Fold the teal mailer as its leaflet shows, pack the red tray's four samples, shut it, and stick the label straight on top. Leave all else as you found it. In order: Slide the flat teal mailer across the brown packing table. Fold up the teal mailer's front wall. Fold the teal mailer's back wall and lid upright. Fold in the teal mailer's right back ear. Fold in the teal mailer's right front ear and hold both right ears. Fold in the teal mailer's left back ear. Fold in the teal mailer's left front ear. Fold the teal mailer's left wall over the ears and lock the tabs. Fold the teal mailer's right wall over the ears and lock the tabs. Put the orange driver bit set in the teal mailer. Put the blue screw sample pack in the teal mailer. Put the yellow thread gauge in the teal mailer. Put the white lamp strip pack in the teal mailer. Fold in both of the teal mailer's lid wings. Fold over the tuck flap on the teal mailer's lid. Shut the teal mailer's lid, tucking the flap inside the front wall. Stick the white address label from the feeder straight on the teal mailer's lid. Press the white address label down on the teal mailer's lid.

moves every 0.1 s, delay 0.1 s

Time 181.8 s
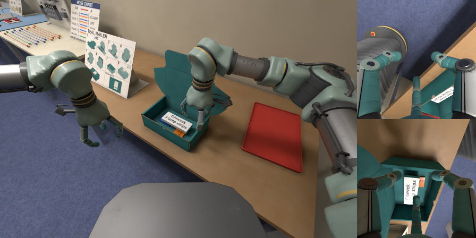C547 R520602344500600501416500446065t500459647i535520646m464520646e587551320 L438602327500600499450501586066t500541646i536479647m465480647e378534291 E499547

R527500471499475500500
R527500471499475500500
R526499472500475500500
R523499475500479500500
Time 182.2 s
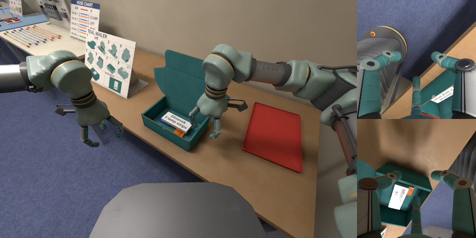C547 R529602334500600500435500424065t500459647i535520646m464520646e597550316 L438602327500600499450501586066t500541646i536479647m465480647e378534291 E499547

R515499483500486500500
hold
hold
hold
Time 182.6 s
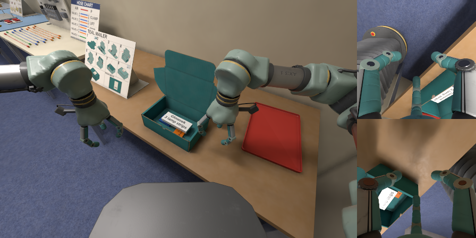C547 R534602328500600500450500413065t500459647i535520646m464520646e603549312 L438602328500600499450501586066t500541646i536479647m465480647e378535292 E499547

R501499499
hold
B500502498
B502509490
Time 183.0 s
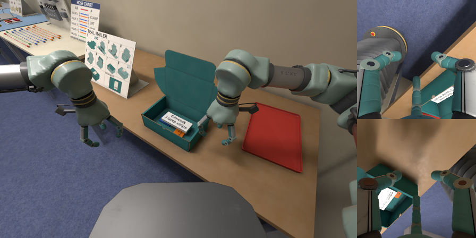C547 R535602328500600500450500413065t500459647i535520646m464520646e603549312 L438602327500600499450501586066t500541646i536479647m465480647e378534292 E499547

B506521477
B511534463
R495499501500500499500 B514545452
B517553442
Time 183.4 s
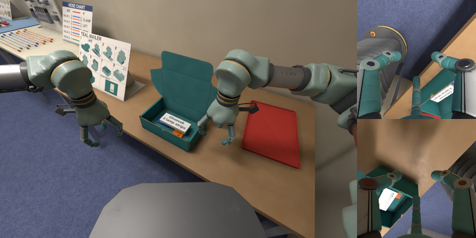C547 R534602329499600500450500413065t500459647i535520646m464520646e601549313 L437602328500600500450500586066t500541646i536479647m465480647e376535292 E499547

B519559435
B521562431
B521563431
B520561433
